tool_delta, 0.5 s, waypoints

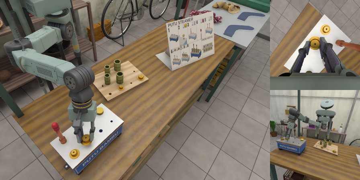R -144 612 301, 0 96 -29, -100 0 2, 30. Base. Camera 781, 5 75 66, 100 -7 0

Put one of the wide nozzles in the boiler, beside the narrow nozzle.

R495500515500500500494 B500499500
